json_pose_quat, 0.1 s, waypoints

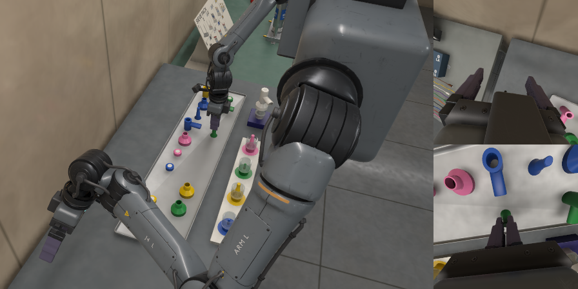R 307 -400 56, 0 0 -100, -3 -100 0, 11. L 502 298 221, 33 35 -88, 16 -94 -31, 94. Base. Camera 100 701 1010, 12 -72 -68, -96 -25 9
{"right": {"position": [0.307, -0.400, 0.056], "rotation": [0.000, -1.000, 0.016, -0.001], "gripper": 0.011}, "left": {"position": [0.502, 0.298, 0.221], "rotation": [0.170, -0.968, -0.051, -0.180], "gripper": 0.094}, "base": [0.000, 0.000, 0.000]}

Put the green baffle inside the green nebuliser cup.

{"right": {"position": [0.274, -0.365, 0.088], "gripper": 0.000}}
